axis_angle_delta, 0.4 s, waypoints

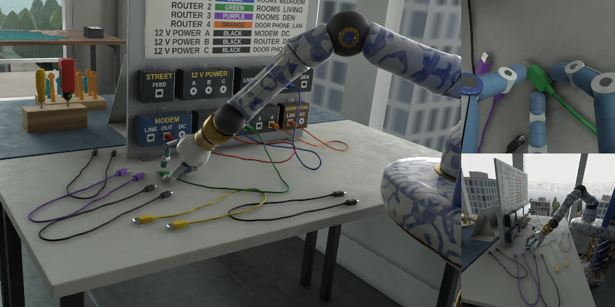R 519 556 820, 60 37 -71, -60 -39 -70, 28, tips 0 -22 147, 20 10 146, -19 10 146. Base. Camera -709 979 1315, 85 -41 -32, -41 -91 7

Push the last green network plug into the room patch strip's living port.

position: 0.0 0.0 -0.4; rotation: -0.19 0.26 -0.95 0.1; gripper: 1.9; thumb: 0.0 0.5 0.0; index: -0.5 -0.2 0.0; middle: 0.4 -0.1 0.1
base: 0.0 0.0 0.0
